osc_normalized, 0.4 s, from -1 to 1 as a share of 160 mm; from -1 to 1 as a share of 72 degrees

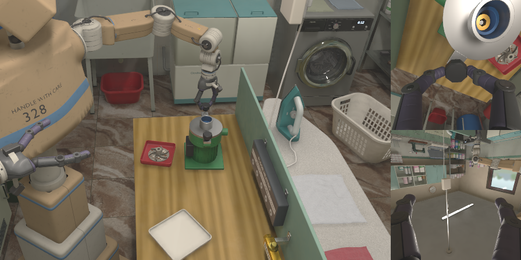R 364 -211 619, 23 97 -7, -97 24 4, 126, tips 0 -74 146, 0 74 147. L 349 585 218, -1 0 -100, -42 -91 0, 29, tips 0 23 145, 0 -22 146. Base. Camera 926 -704 1226, -34 70 -63, 88 47 5

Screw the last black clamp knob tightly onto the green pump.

[-0.002, 0.004, 0.001, 0.000, 0.000, 0.000, -1.00, 0.000, 0.000, 0.000, 0.000, 0.000, 0.000, 0.003, -0.003, -0.074, 0.002, -0.004, 0.007, 0.78, 0.000, 0.000, 0.000, 0.000, 0.000, 0.000, 0.000, 0.000, 0.000]
